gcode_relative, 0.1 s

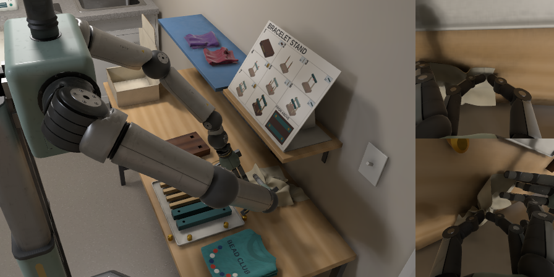R 675 -101 66, 40 62 -67, -36 78 51, 0, tips 0 -9 144, 23 77 145, 0 8 145, -23 77 145. L 659 73 17, 41 -8 -91, 12 99 -3, 2, tips 0 14 142, 23 -98 133, 0 -6 143, -23 -99 132. Base. Camera 58 -930 1113, 33 72 -61, 92 -39 3

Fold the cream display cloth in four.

T2 G91 G1 X-0.3 Y-0.5 Z0.1 A0.0 B0.0 C0.0 S17.0
